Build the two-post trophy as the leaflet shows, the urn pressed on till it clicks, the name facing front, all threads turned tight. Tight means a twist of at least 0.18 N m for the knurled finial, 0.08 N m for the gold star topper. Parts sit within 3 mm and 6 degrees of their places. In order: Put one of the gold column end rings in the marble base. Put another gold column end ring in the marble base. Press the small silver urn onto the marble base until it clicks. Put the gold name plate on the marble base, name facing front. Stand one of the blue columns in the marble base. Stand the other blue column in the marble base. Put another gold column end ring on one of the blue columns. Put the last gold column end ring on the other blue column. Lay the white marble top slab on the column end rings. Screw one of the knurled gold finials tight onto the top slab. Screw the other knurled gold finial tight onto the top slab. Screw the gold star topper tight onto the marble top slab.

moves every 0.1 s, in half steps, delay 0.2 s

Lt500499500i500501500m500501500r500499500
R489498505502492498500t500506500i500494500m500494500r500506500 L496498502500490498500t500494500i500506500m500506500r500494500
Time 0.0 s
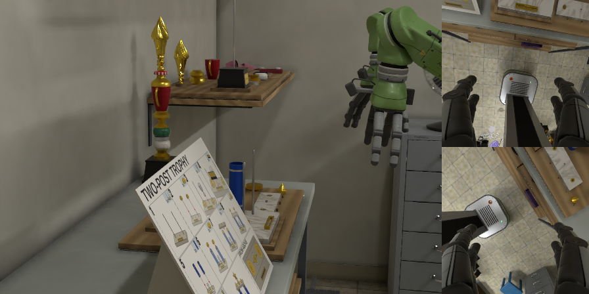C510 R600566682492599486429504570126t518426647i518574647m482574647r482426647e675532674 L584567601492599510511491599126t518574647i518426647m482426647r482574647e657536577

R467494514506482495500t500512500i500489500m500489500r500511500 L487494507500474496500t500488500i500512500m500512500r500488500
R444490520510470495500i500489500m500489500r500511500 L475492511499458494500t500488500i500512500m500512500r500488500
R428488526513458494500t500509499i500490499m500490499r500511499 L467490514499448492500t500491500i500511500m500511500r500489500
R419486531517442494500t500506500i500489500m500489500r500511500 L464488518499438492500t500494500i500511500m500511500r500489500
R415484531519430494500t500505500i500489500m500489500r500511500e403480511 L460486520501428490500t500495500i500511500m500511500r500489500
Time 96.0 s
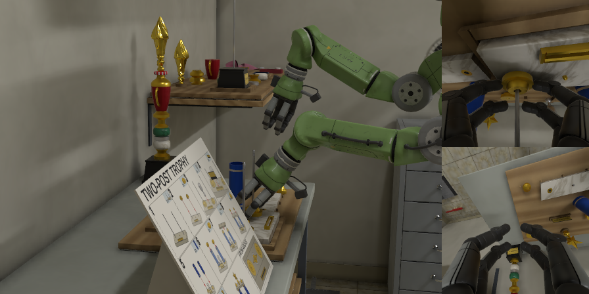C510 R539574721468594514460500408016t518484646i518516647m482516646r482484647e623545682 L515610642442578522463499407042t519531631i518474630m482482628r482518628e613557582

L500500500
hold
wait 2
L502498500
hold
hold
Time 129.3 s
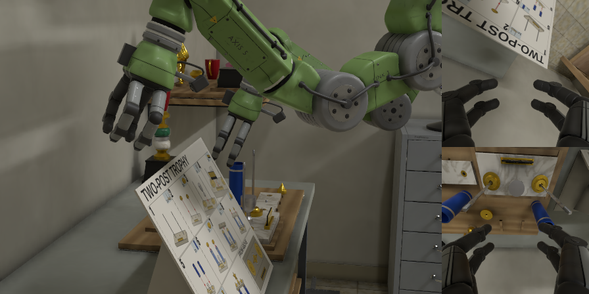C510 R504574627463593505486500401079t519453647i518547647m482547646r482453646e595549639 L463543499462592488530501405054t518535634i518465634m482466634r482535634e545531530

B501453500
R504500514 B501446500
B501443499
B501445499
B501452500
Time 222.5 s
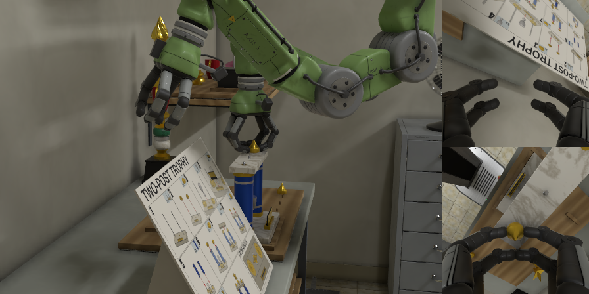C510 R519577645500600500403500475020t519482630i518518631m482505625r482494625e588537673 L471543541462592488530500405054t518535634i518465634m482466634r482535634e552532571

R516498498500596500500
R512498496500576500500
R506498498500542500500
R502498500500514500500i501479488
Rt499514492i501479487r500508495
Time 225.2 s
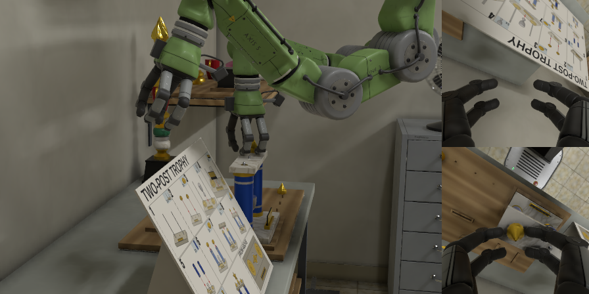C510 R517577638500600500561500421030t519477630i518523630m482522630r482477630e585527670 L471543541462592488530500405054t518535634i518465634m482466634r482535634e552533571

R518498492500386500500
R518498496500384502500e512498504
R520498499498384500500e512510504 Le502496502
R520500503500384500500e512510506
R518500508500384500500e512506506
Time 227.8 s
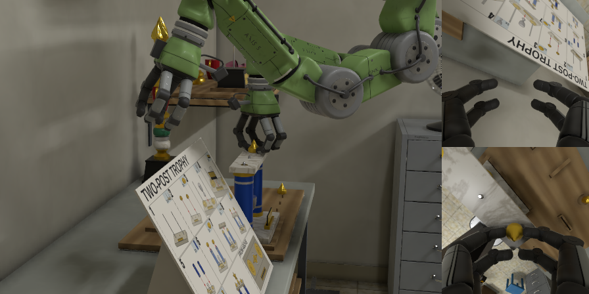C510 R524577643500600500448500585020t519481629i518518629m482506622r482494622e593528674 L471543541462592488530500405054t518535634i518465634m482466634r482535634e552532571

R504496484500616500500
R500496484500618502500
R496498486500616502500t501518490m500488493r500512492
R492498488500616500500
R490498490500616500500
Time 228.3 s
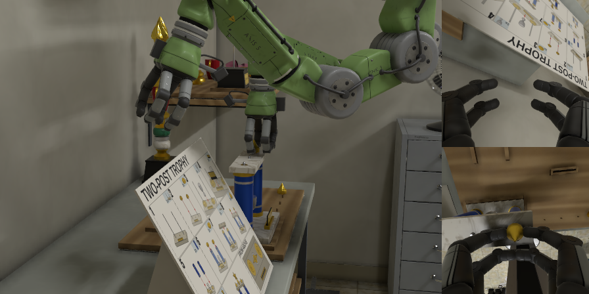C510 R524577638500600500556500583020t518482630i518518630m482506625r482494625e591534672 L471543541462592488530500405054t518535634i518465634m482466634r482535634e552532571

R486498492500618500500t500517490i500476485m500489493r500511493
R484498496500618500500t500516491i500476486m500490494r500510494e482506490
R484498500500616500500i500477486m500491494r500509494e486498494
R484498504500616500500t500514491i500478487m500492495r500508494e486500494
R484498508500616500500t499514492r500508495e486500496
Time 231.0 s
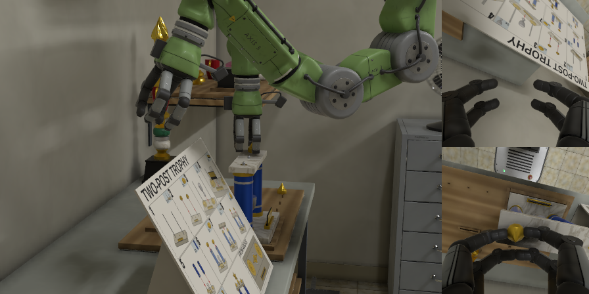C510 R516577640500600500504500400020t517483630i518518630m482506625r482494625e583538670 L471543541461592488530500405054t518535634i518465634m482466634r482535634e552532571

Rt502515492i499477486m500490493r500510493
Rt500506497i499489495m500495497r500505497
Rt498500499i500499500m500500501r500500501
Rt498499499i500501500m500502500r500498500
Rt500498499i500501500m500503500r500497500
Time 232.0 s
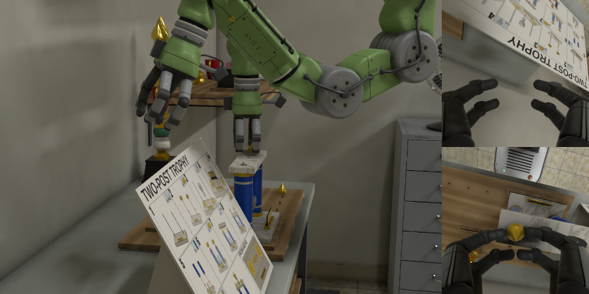C510 R516577640500600500503500400030t517477630i518523630m482512626r482488626e583538670 L471543541462592488530500405054t518535634i518465634m482466634r482535634e552532571

Rt501496502m500506503r500494503
Rt501491503i500503501m500504502r500497502
Rt501498501i500497501r500498501
hold
Rt500502500i500495500
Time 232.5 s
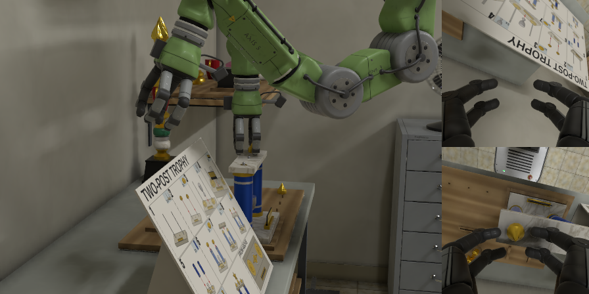C510 R516577640500600500503500400044t519470631i518530631m482524631r482476631e583537670 L471543541462592488530500405054t518535634i518465634m482466634r482535634e552532571

hold
Rt500502500
Rt500504499i500497499m500497499r500503499
Rt500509497i500489496m500489495r500511495
Rt500512495i500484492m500483492r500516492
R502498502t500500501i500502501m500503501r500497501
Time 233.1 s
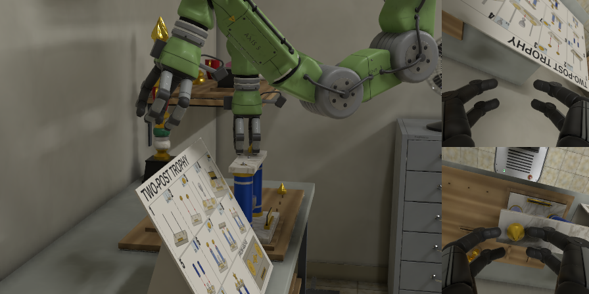C510 R516577640500600500503500400035t519473630i518524630m482523630r482477630e583538670 L471543541462592488530500405054t518535634i518465634m482466634r482535634e552532571

Ri500506503
Rt500494503i500507503
Rt500498501
hold
R502492500t499498500i500503500m500502500r500498500
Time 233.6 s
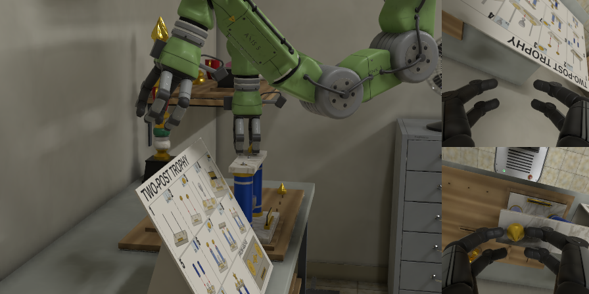C510 R516577640500600500503500400033t519475631i518524631m482524630r482476630e583538670 L471543541461592488530500405054t518535634i518465634m482466634r482535634e552532571

R502476500
R504460502t500499500i500501500
R512450502498500504500
R528452499498498510500i500499500
R546466497500494518500
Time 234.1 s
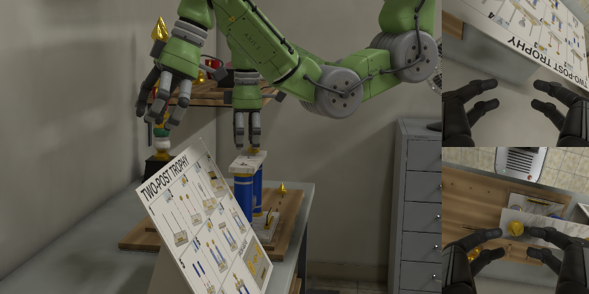C510 R516571640500600500503500400037t518474631i518527631m482526630r482475631e583534670 L471543541462592488530500405054t518535634i518465634m482466634r482535634e552532571

R560482503499492524500
R570498518499488526500
R567514540499486520500
R550534565498486508500
R530550581500486498500
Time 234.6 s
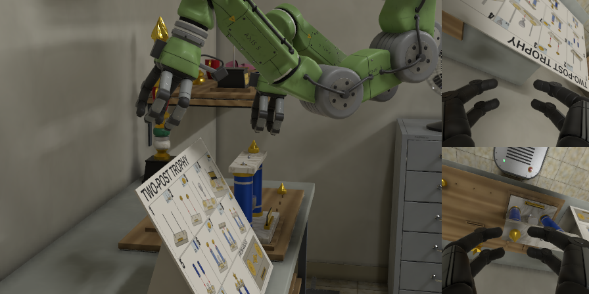C510 R529565642480598498511500401036t519474631i518526631m482526630r482474631e603541678 L471543541462592488530500405054t518535634i518465634m482466634r482535634e552532571

R516558588502486494500
R510560586504486492500
R510560586504488490500
R510558586504488490500
R510558586504488492500
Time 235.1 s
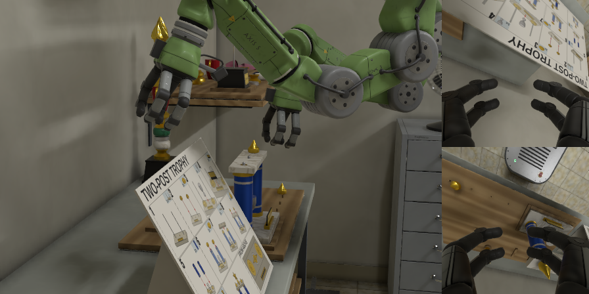C510 R535579663483598495524499403036t519474631i518526631m482526630r482474631e616546683 L471543541462592488530500405054t518535634i518465634m482466634r482535634e552532571

R508558586504488492500
R508558586506488490500
R508556584506488490500
R508554582506490492500
R508550576506490494500
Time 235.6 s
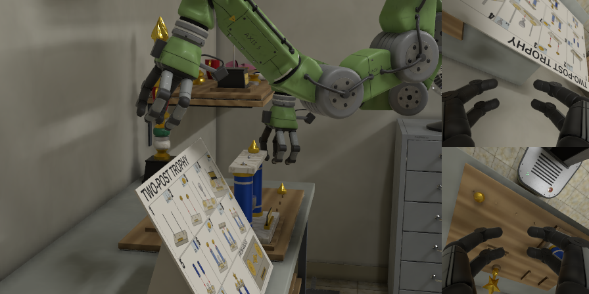C510 R538596688494600496536499407036t519474631i518526631m482526630r482474631e617548681 L471543541461592488530500405054t518535634i518465634m482466634r482535634e552532571

R506544566506490494500
R505536554506492494500
R505526542504494496500
R503518530502496498500
hold
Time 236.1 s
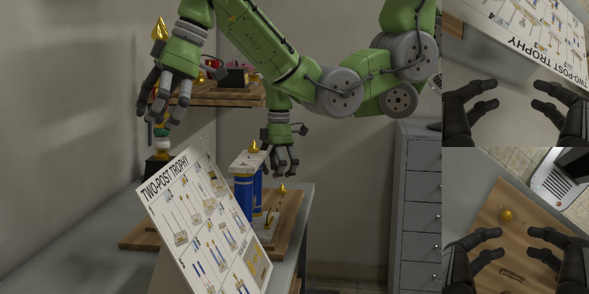C510 R540607704499600499543499410036t519474631i518526631m482526630r482474631e613549681 L471543541461592488530500405054t518535634i518465634m482466634r482535634e552532571

hold
R502498500502500500500
hold
R502500500
hold
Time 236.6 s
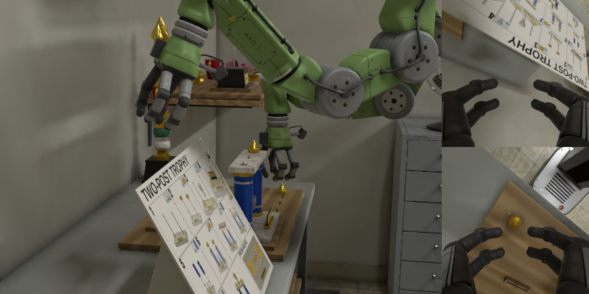C510 R540609706500600500544499410036t519474631i518526631m482526630r482474631e612549681 L471543541462592488530500405054t518535634i518465634m482466634r482535634e552532571

hold
R502516500
R502532500
R502540500
R502538500502500502500
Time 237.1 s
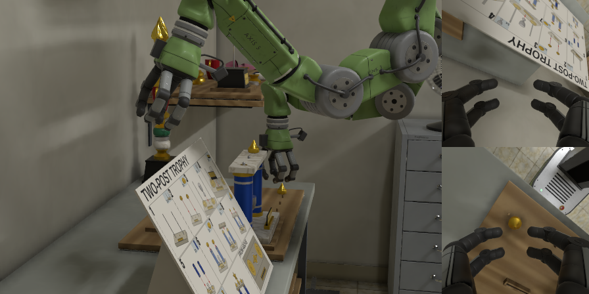C510 R540612706501600500544499410036t519474631i518526631m482526630r482474631e612550681 L471543541462592488530500405054t518535634i518465634m482466634r482535634e552532571

R502532502
R502524500
R502514500
hold
hold
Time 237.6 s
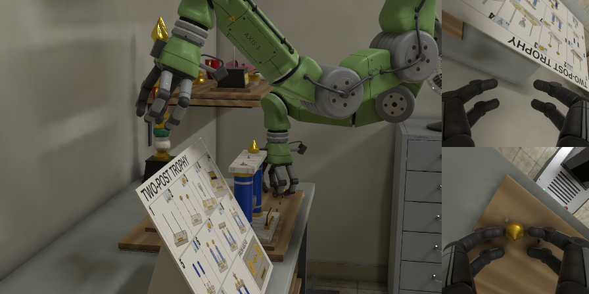C510 R540620706500600500544500410036t519474631i518526630m482526630r482475630e612552681 L471543541462592488530500405054t518535634i518465634m482466634r482535634e552532571

hold
R502500502t500503500i500498501m500498501r500502501
Rt500505500i500495500m500496500r500505500
Rm500495500
Rt500504500i500495500m500495500r500505500
Ri500495500m500495500r500505500
Rt500502500i500495500m500495500r500505500
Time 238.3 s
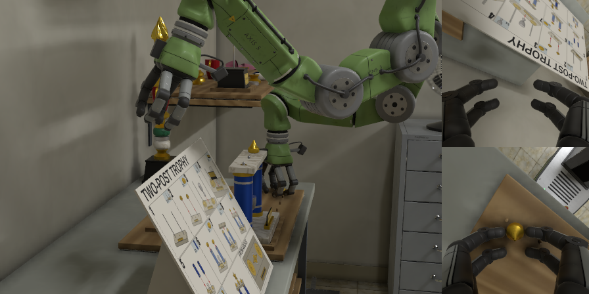C510 R540620706500600501544501410027t519479631i518521630m482521630r482479630e613552681 L471543541462592488530500405054t518535634i518465634m482466634r482535634e552532571

Rt500498500i500501500m500495500r500505500
Ri500501500m500495500r500505500
Rm500495500r500505500
Rm500495500r500505500
Rt500499500m500495500r500505500
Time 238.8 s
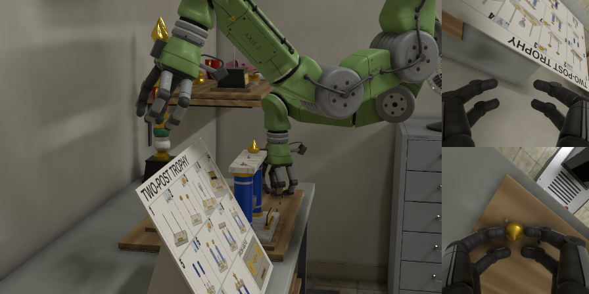C510 R540620706500600501544501410027t519478631i518520630m482514630r482487630e613552681 L471543541462592488530500405054t518535634i518465634m482466634r482535634e552532571

Rm500495500r500505500
Rm500495500r500505500
Rm500495500r500505500
Rm500495500r500504500
Rt500507499i500495499m500496498r500504498
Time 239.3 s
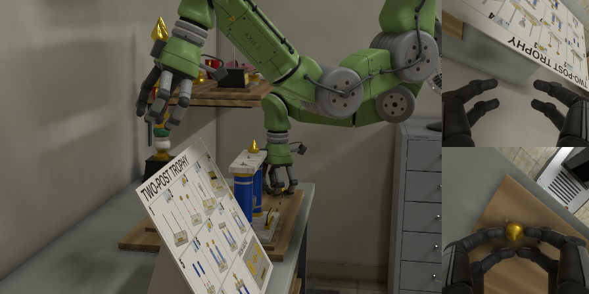C510 R540620706500600500544501410027t519477630i518520630m482507631r482493631e613552681 L471543541462592488530500405054t518535634i518465634m482466634r482535634e552532571

Rt500511497i500489496m500492495r500508495
Rt500513496i500486494m500488492r500512492
Rt500510496
R502500500i500486494r500512493
Rt500509496
hold
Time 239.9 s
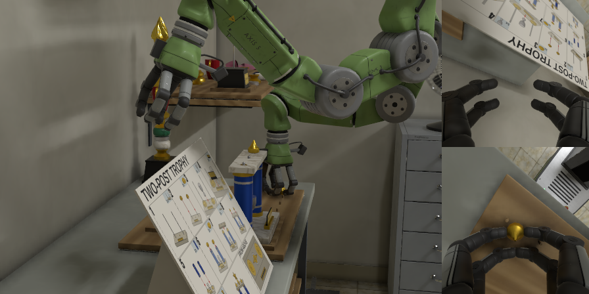C510 R540620706500600501544501410021t519482631i518519630m482506630r482494630e613552681 L471543541462592488530500405054t518535634i518465634m482466634r482535634e552532571

hold
R502482500
R502462498
R496452492500496500500
R490452482500492500500
R481446466498488500500
R475442453498482500500
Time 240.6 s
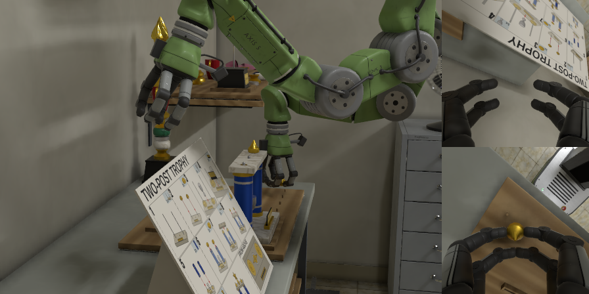C510 R538611704499600501547501411021t519482631i518519630m482506630r482494630e613550681 L471543541462592488530500405054t518535634i518465634m482466634r482535634e552532571

R469436441500478500500
R464430435500476500500
R462426431498476500500
R462424433498474498500
R462424431498474498500
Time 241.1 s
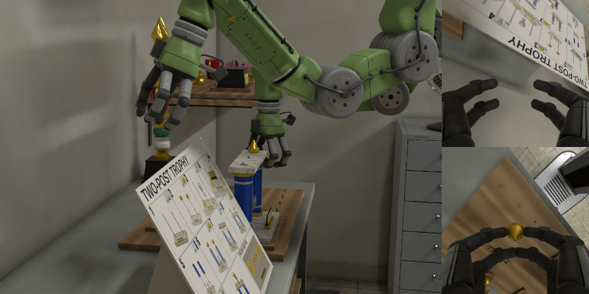C510 R530593688499600501563501422021t519482631i518519630m482506630r482494630e606546682 L471543541462592488530500405054t518535634i518465634m482466634r482535634e552532571

R462424433500474500500
R462424431500474500500
R464428429498474500500
R466434423498474500500
R470442417498472500500
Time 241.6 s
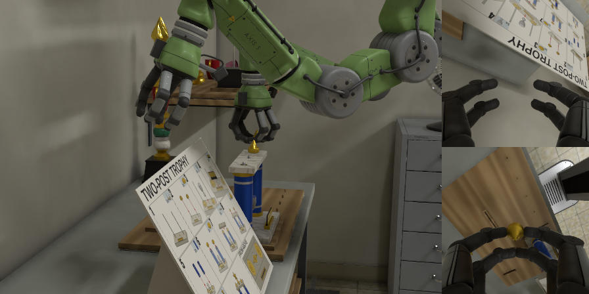C510 R519573670500600501580501440021t519482631i518519630m482506630r482494630e592535679 L471543541462592488530500405054t518535634i518465634m482466634r482535634e552532571

R476454409498472500500
R484470402498472502500
R491486398498472502500
R497500394498472500500
R501512394498472500500
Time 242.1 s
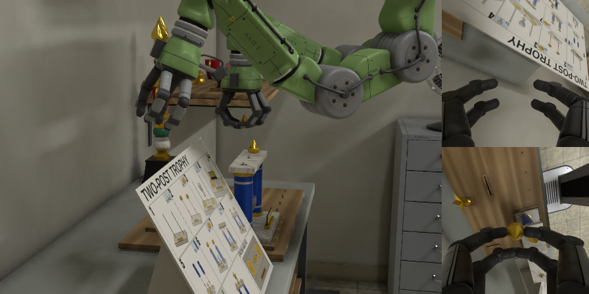C510 R512563641500600500594500465021t519482631i518519630m482506630r482494630e581527670 L471543541462592488530500405054t518535634i518465634m482466634r482535634e552532571

R503518396498474502500
R505520400498476502500
R506518404498478502500
R506516414498480502500
R504514428498482502500
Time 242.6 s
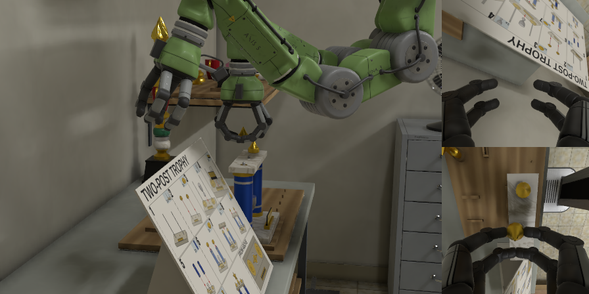C510 R513568616500600501599500485021t519482631i518519630m482506630r482494630e574528657 L471543541462592488530500405054t518535634i518465634m482466634r482535634e552532571

R503512446498486502500
R503510462498490502500
R503506480
R502500496498498500500
R502498502
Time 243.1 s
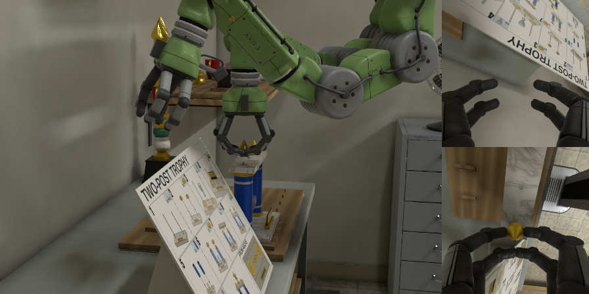C510 R513571602499600501600501497021t519482631i518519630m482506630r482494630e571527650 L471543541462592488530500405054t518535634i518465634m482466634r482535634e552532571

hold
Re508462508
hold
hold
R502508502498500502500
R502516504
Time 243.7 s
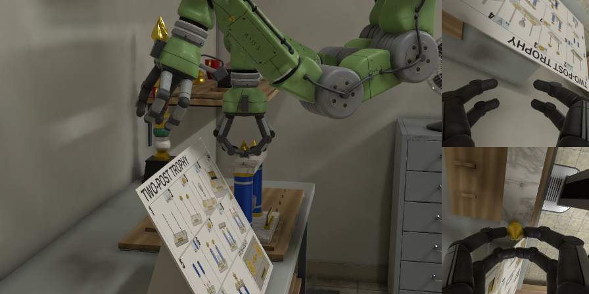C510 R513571602500600500600500497021t519482631i518519630m482506630r482494630e571527650 L471543541462592488530500405054t518535634i518465634m482466634r482535634e552532571

R502518504498500502500
R502514502
R504512502
R502510502
hold
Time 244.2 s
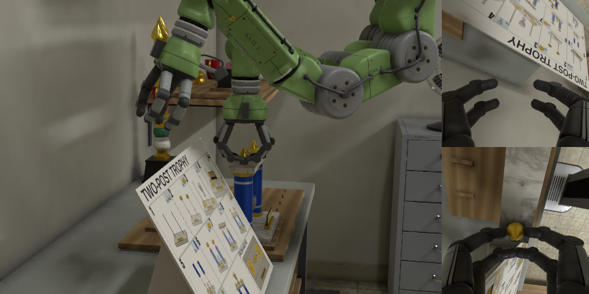C510 R513575602498600499600502497021t519482631i518519630m482506630r482494630e572530651 L471543541462592488530500405054t518535634i518465634m482466634r482535634e552532571

R502502502
hold
hold
R498500504500530500500
R492502504500562498500
R488502508500588496500
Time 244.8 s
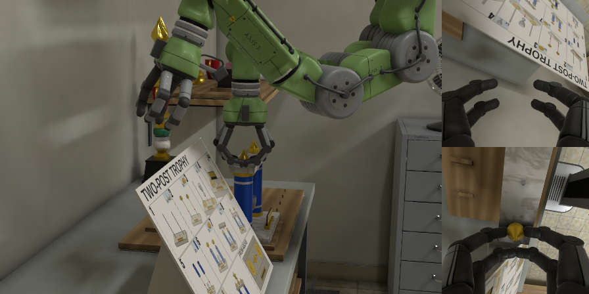C510 R512576602498600499599502489021t519482631i518519630m482506630r482494630e572531651 L471543541462592488530500405054t518535634i518465634m482466634r482535634e552532571

R488500512500606498500
R488500514500616498500
R490500518500618500500
R496500520500618500500
R499500522498618500500
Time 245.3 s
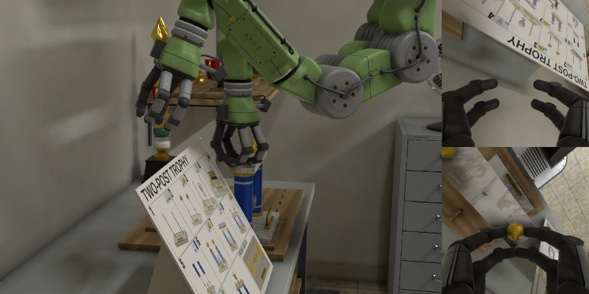C510 R509576605500600500549500413021t519482630i518519630m482506630r482494630e569533650 L471543541462592488530500405054t518535634i518465634m482466634r482535634e552532571

R503500522498618500500
R506500520500616500500
R510500520500616500500
R514500518500616500500
R516500514500616500500
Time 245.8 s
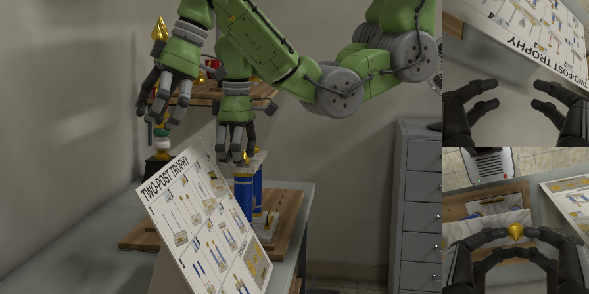C510 R510576610500600499437499422021t519483630i518519631m482506630r482494630e569537653 L471543541462592488530500405054t518535634i518465634m482466634r482535634e552532571

R518500512500616500500
R520500507500616500500e508508506
R520500503500614498500
R518500502500598500500
R514500500500576500500
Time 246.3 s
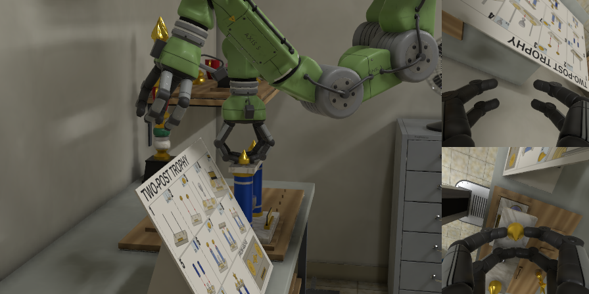C510 R514576611500600500401500517021t519482631i518519631m482506630r482494630e572540654 L471543541461592488530500405054t518535634i518465634m482466634r482535634e552532571

R508500500500542500500
R504500502500514500500
hold
hold
Rt500505498i500493498m500494497r500506497
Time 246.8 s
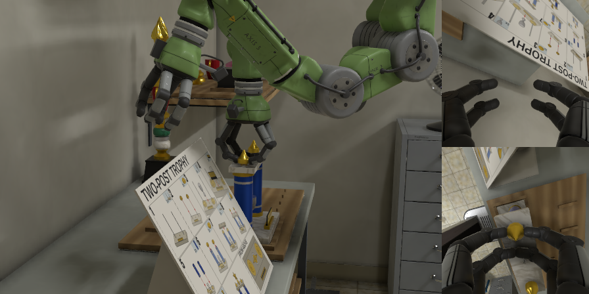C510 R515576611500600500409500542022t519482631i518520631m482506630r482494630e573542654 L471543541462592488530500405054t518535634i518465634m482466634r482535634e552532571

R502500502500498500500t500501500i500499500m500499500r500501500
Rt500499500i500501500m500501500r500499500
R502500504500494500500t500498500i500501500m500502500r500498500
R498502504500470500500t500498499i500502499m500502499r500498499
R492502504500444500500t500497500i500502500m500503500r500497500
R488500502500416500500t500492500i500509500m500512500r500488500
R486498500500396500500t500494500i500507500m500514500r500485500
R486498498500386500500t500498500i500504500m500512500
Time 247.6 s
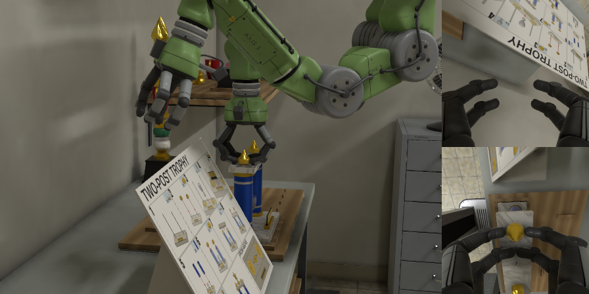C510 R513577611500600500400500505030t519477631i518523631m482511630r482490631e572541654 L471543541462592488530500405054t518535634i518465634m482466634r482535634e552532571

R486498494500384502500t500494501i500497500
R488498492500386502500t499500500i500495500
R492498488500386500500t500498502i500499500m500500499r500501500
R496500486500386500500t500499501i500496498m500494498r500506498
R498498486498386502500t500506497i500488496m500490496r500511496
